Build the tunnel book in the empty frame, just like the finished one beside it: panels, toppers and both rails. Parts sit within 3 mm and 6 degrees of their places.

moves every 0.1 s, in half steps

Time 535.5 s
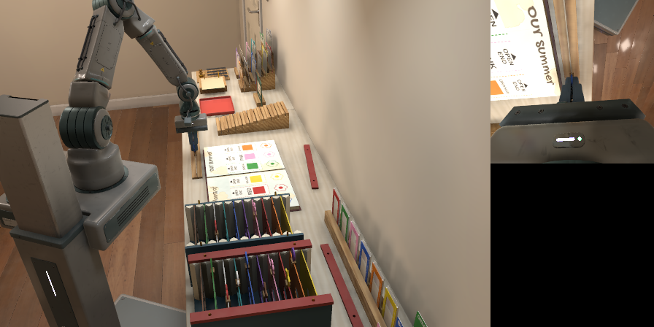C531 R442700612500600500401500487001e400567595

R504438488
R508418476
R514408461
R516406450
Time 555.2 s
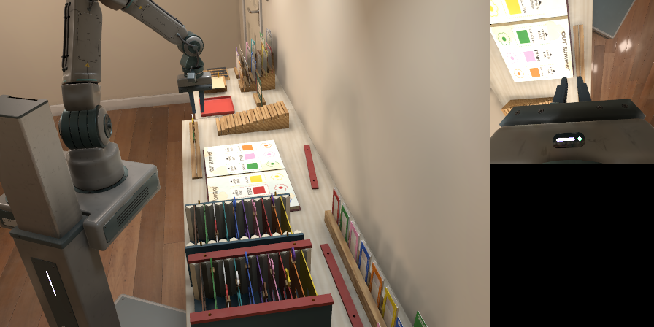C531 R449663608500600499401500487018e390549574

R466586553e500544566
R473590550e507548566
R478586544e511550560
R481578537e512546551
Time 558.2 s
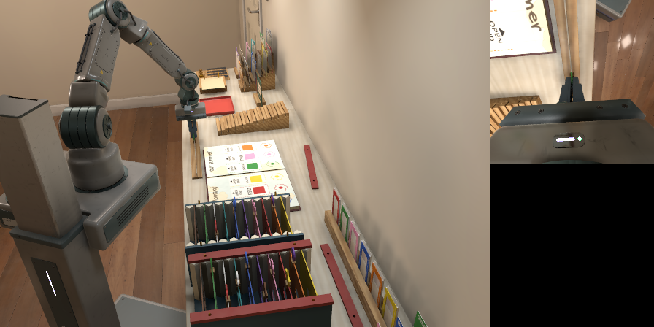C531 R438702639500600501401500486002e393577604

R500482500
R499462498
R502438487
R504420475
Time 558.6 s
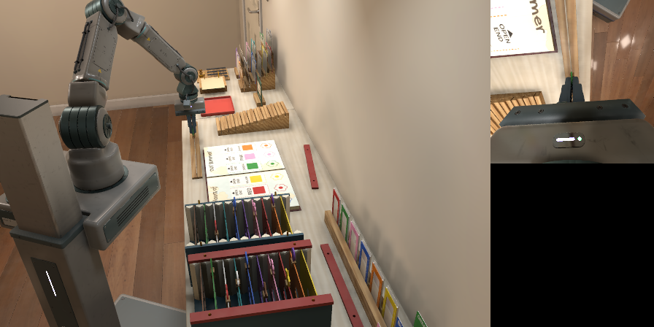C531 R438694638500600501401500486002e391573601

R507408461
R509406450
R511408443
R514412438
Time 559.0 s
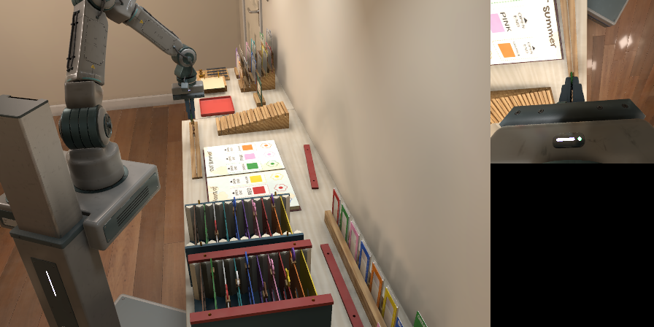C531 R440674628500600501401500486002e388558587

R524422430
R535438421
R550462414
R557480411
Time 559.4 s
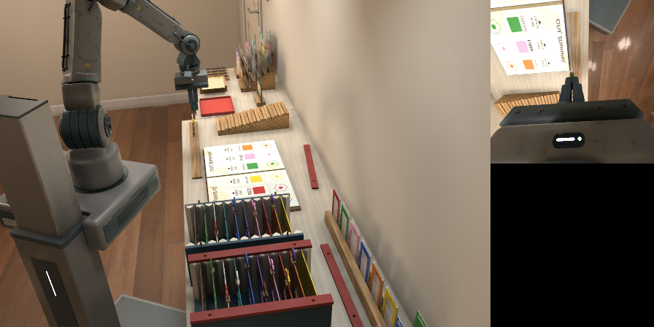C531 R448661612500600501401500486002e390549574

R564492411497502499500
R564498411
R565500410
R565500410500500500500
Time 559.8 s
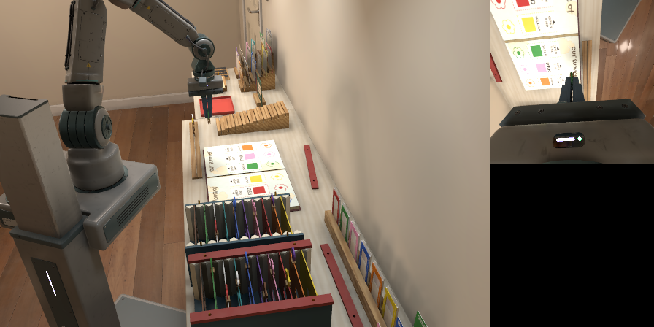C531 R462660593500600500401500487002e398546568

R565502410
R564500411
R563500409
R563500409
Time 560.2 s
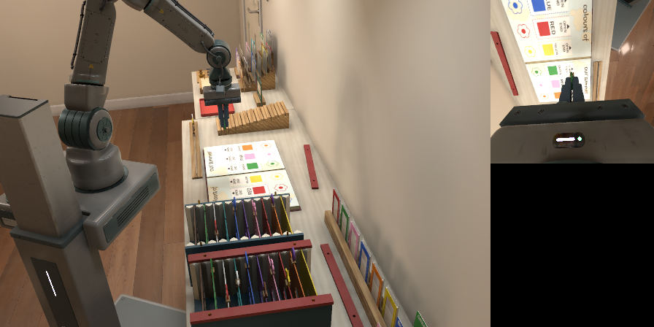C531 R476660573500600500401500487002e408547565

R558500407
R550500403
R537500397
R525500393
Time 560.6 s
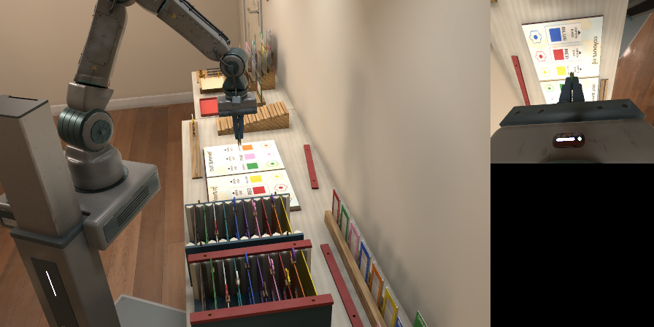C531 R487660553500600501401500487002e418548560

R508500393
R493500392
R478500393500502500500
R464498396
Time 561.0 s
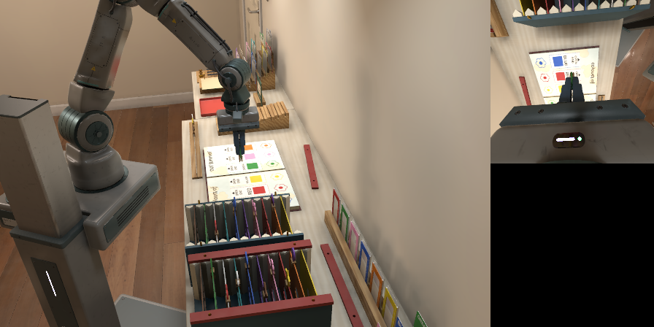C531 R487660532500600501401500487002e422546551

R453500400
R446500405
R443500406
R441500407
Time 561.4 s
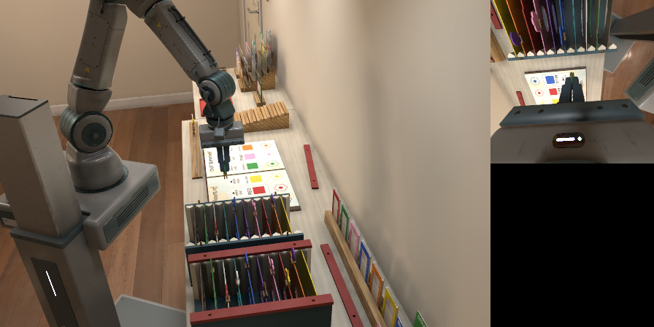C531 R475660508500600501401500488002e419543541

R440500409
R447500417
R461504440
R476510464
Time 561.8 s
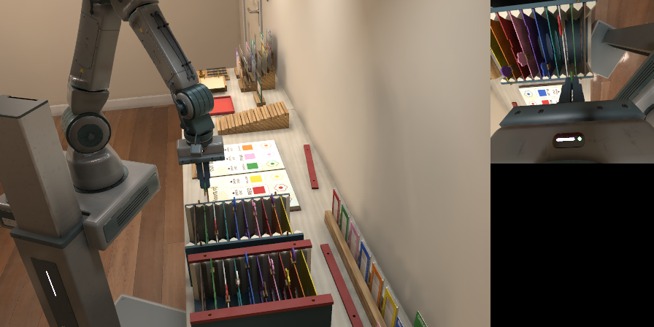C531 R465661491500600501401500488002e417541533

R490508484
hold
hold
R500500500
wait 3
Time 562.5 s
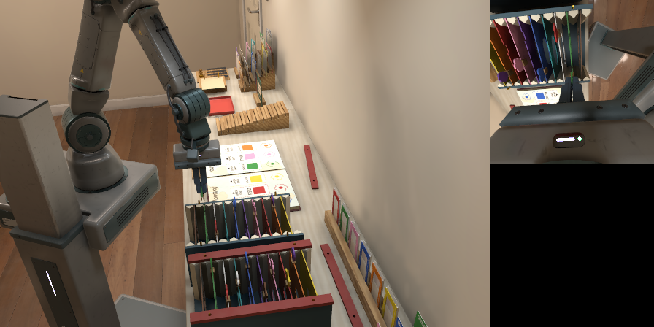C531 R463662489500600501401500487002e418542532

R501514502
R501530502
R501544502
R498550501
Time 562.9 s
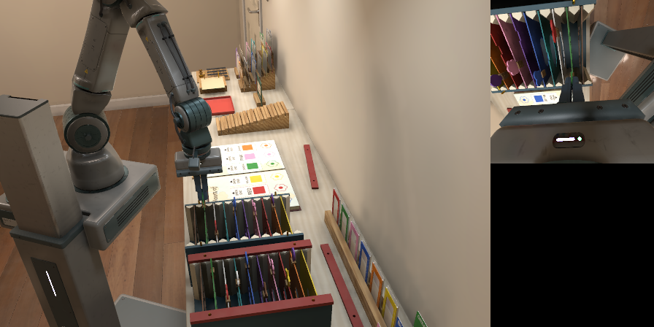C531 R463669489499600501401500487002e424544532

R498544501
R500534500
R500528500
R500524500
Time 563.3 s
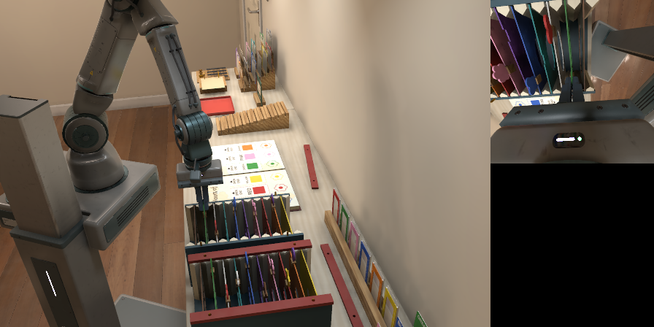C531 R463676489500600501401500488002e431547531

R500514500
hold
hold
R500500500500502500512
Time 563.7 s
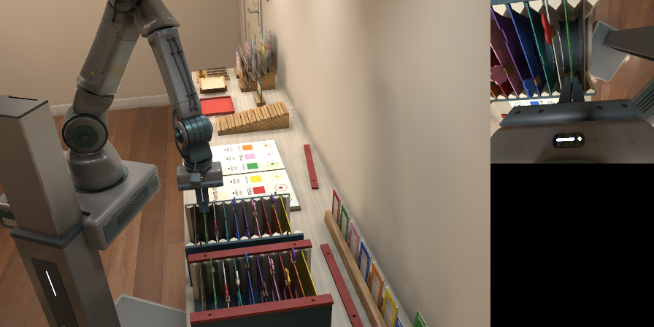C531 R463677489500600501401500488002e432548530

hold
hold
hold
hold
hold
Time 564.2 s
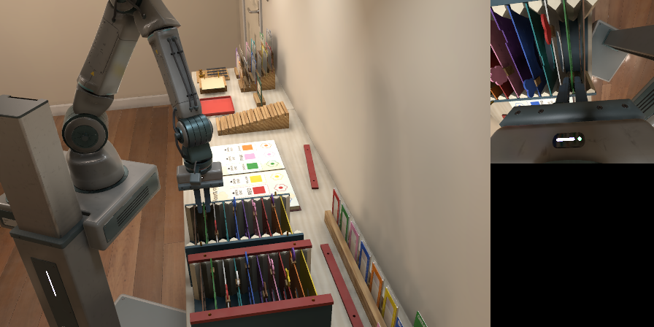C531 R463677489500600501401500488014e432548530

hold
hold
R500484500
R500464500
R498440501
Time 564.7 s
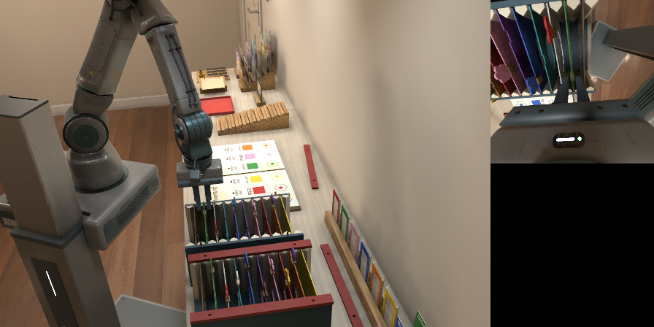C531 R463674489500600501401500488014e429546531

R500424506
R505418526
R509426550500500500504
R528454571
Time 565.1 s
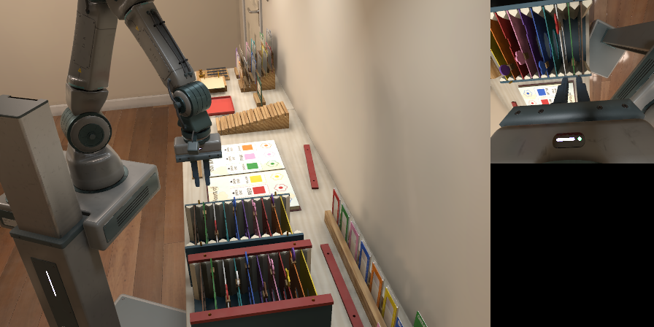C531 R464657495500600501401500488018e412540533

R550484584e497504537
R561500593
R562502595500498500500
R555500593500498500500
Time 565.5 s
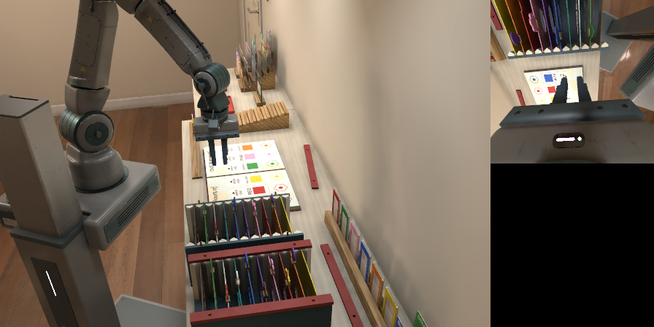C531 R475655514500600500401500488018e414541542

R553500594
R547500600
R535500602
R517500605
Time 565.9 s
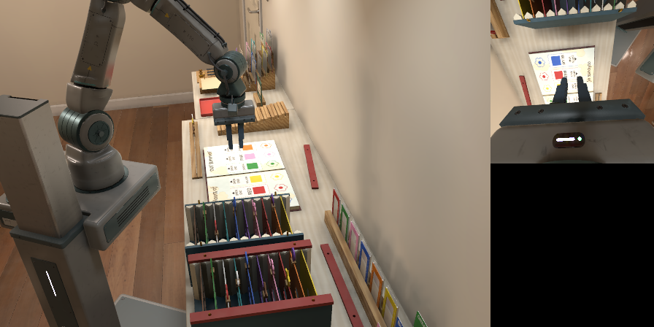C531 R485655535499600500401499488018e417545552

R503500607
R486500607
R472500604
R457500599
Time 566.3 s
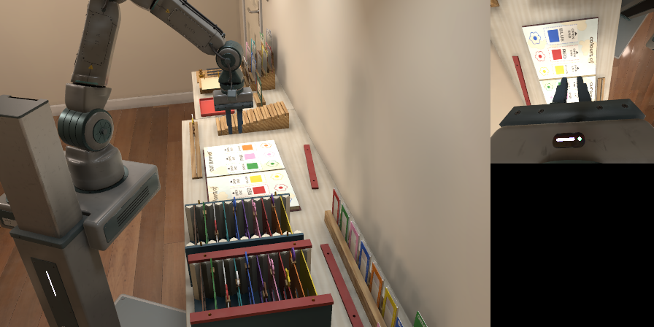C531 R482655558500600500401500488018e411546559

R447500594
R442500591
R439500590
R438500588500498500500
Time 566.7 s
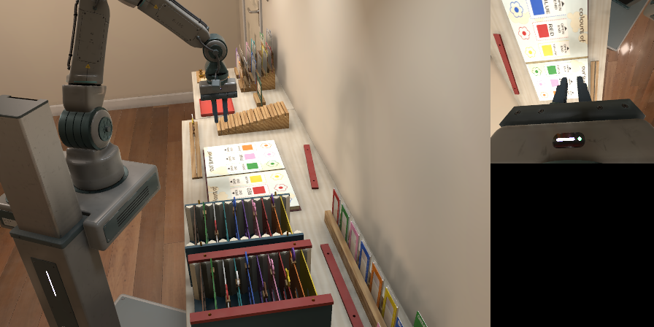C531 R470656578500600500401500488018e402544562

R438500588
R436500589
R437500591
R439500590
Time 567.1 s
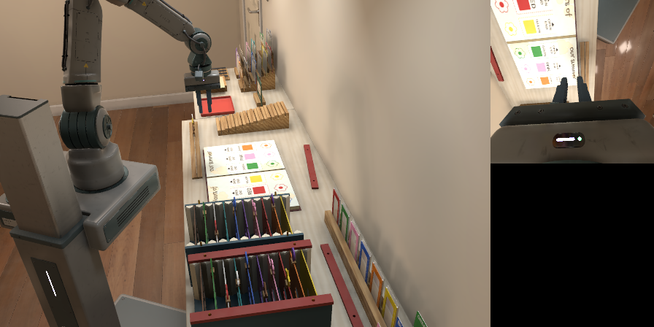C531 R456655597500600499401500487018e393545565

R441504589
R445520588
R452538585
R465558579
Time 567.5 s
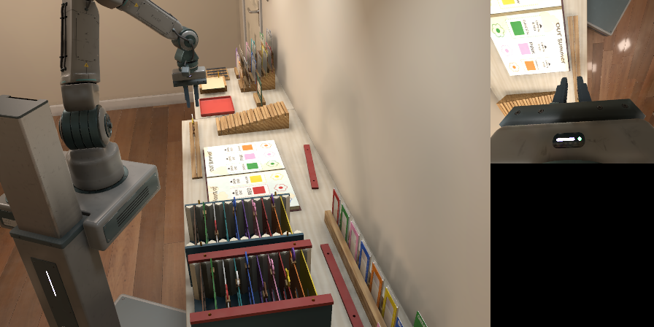C531 R444660616500600499401500487018e387549574

R476574570
R486586560
R490592555
R492588550
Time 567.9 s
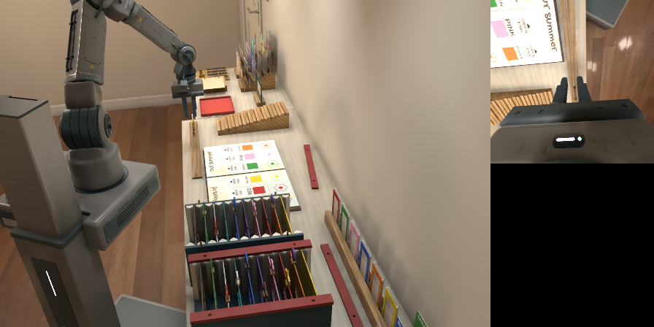C531 R440675628500600499401500487018e388561590

R495580540
R498562524
R501542508
R500520500
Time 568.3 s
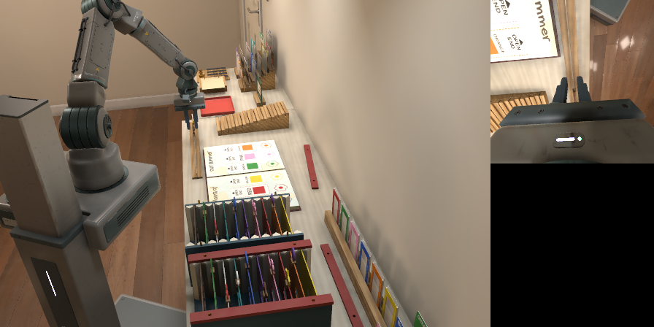C531 R439691635500600499401500487018e390570598

R499506498
hold
hold
hold
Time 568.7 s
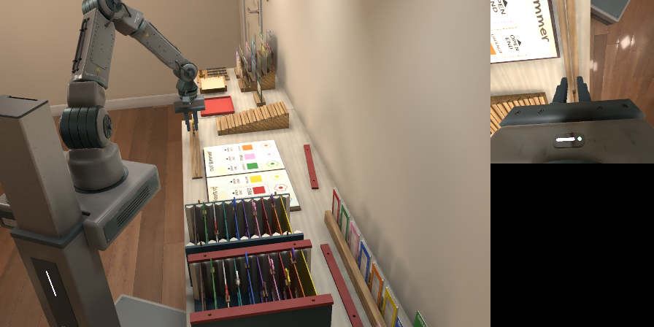C531 R439692635500600500401500487018e391570599

R499502515
R497506533
R493510558
R490516574
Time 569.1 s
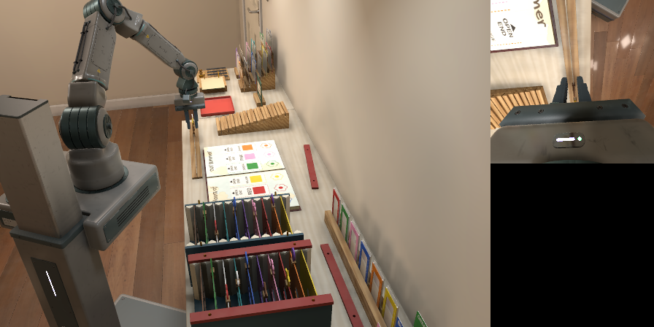C531 R438693644500600499401500487018e390574602

R491526565
R492534543
R497534522
R499530509
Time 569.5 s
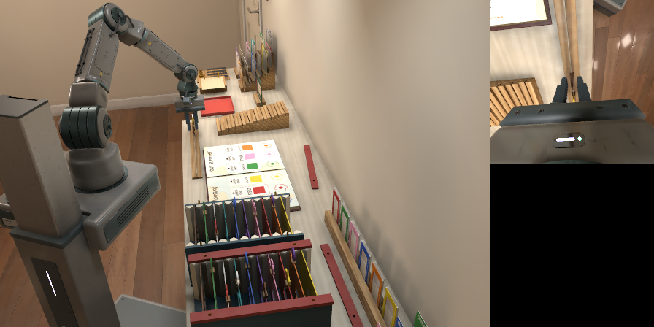C531 R437700652500600499401500487018e389582607

R501518502
hold
hold
hold
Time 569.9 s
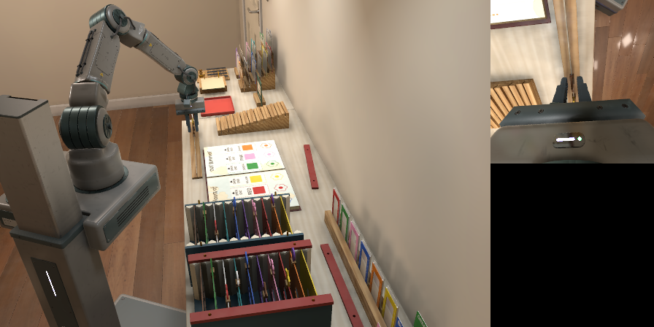C531 R437702652500600500401500487018e390584608

R500500500500500500482
hold
hold
hold
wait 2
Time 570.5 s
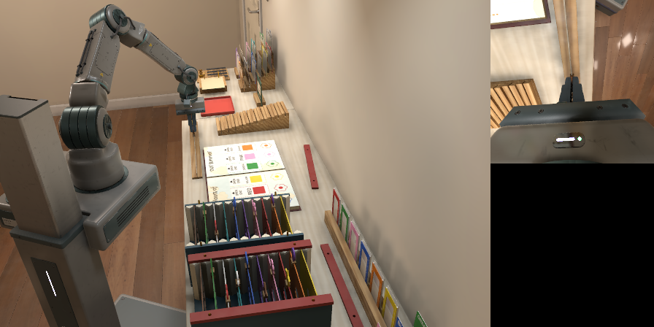C531 R437702652500600500401500487002e390584608

R500482500
R499462498
R504436488
R508418476
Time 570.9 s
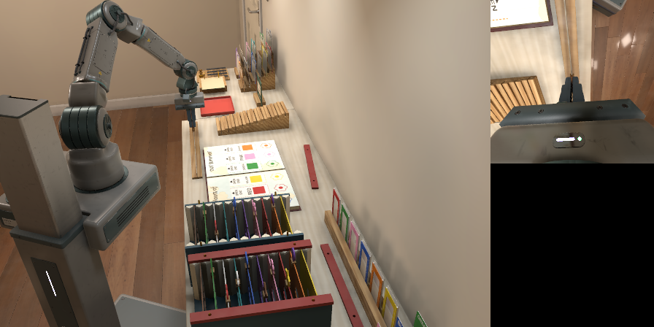C531 R437694651500600500401500487002e389579605

R511408460
R515406448
R519406442
R523410439500500500500
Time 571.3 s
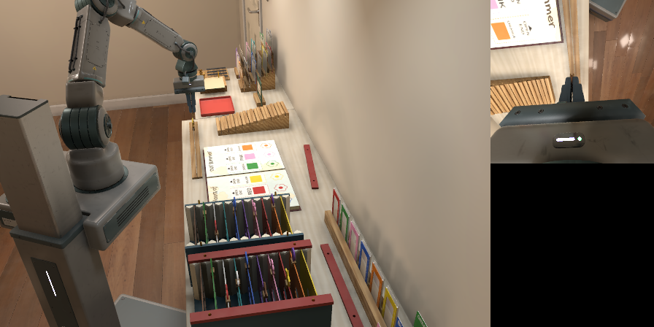C531 R440674641500600500401500487002e387564594

R532424431
R546440422
R559464415
R566484412
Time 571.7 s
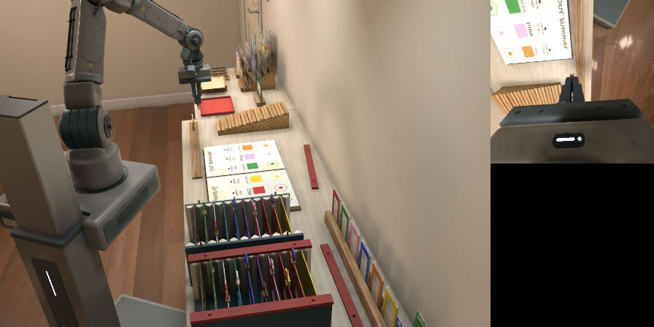C531 R450661625500600500401500487002e391554581

R568494412
R570498411
R570500411
R570502411
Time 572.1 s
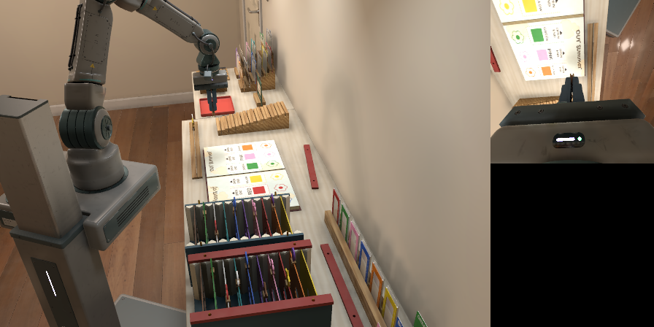C531 R465660606500600500401500487002e400551576

R569500414
R568500412
R565500409
R562500405
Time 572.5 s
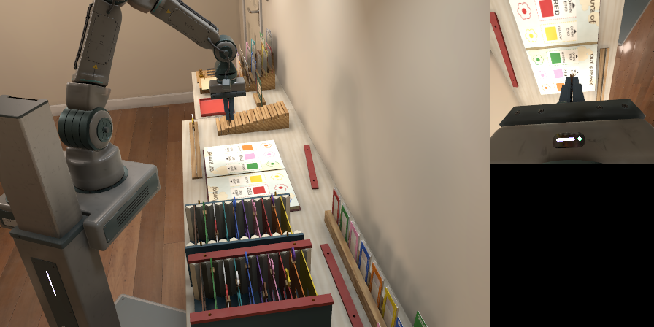C531 R479661587500600500401500487002e410551571

R556500401
R549500399
R544500397
R538500395
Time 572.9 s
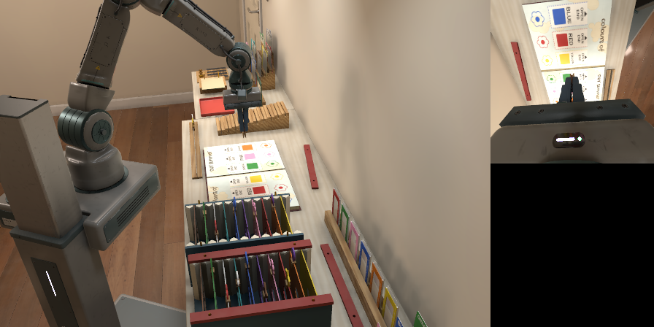C531 R491661565500600500401500487002e419551565

R531500393
R524498391
R517498389498502501500
R510500388
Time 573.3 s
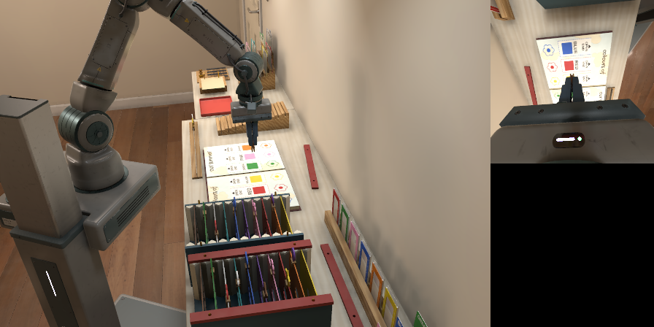C531 R496660542500600500401500487002e427551558

R504500388
R500500387
R493500388
R490500389
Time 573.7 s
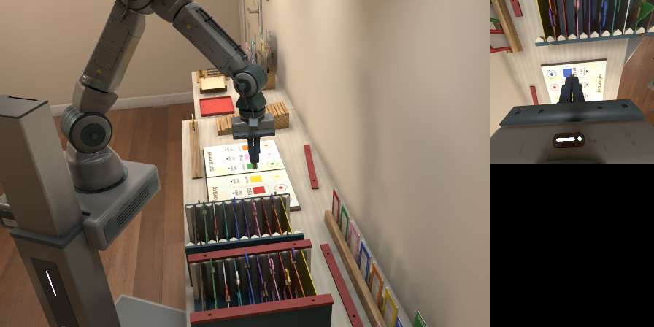C531 R497661521500600500401500487002e432551548

R488500390
R485500388
R485500388
R488500390e529512456
